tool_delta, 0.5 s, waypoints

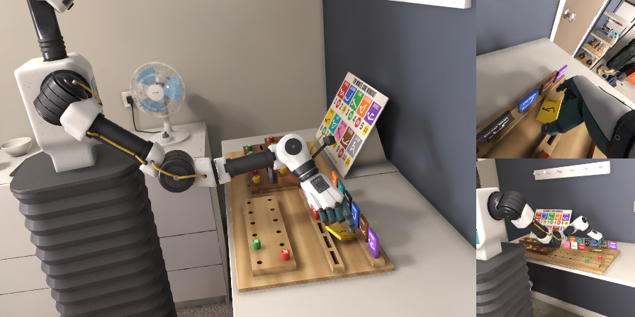R 191 608 942, 26 96 12, 40 1 -92, 56, tips 15 -1 125, 15 95 126, 6 44 74, -10 40 66, -22 39 59. Base. Camera 1574, -5 39 92, 99 12 0

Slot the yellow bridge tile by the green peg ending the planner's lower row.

R489501532499501499500t500500499i500500500m500500500r500500501l500500500 B500500500
